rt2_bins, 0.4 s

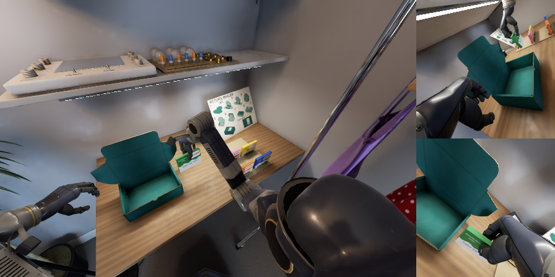R 531 -194 178, -11 0 -99, 99 11 -11, 9, tips 16 33 124, 21 57 125, 4 58 125, -12 57 121, -28 58 109. L 538 197 150, 24 -28 -93, -60 71 -37, 33, tips 14 -23 124, 21 -70 125, 4 -70 125, -13 -72 122, -28 -73 110. Base. Camera 107 -44 651, 66 -40 -64, -52 -86 0

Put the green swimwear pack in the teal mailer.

0 130 200 123 127 151 129 255 128 128 128 128 128 128 128 128 128 128 128 128 128 128 128 128 128 128 128 128 128 170 128 128 128 128 128 128 128 128 128 128 128 128 128 128 128 128 128 128
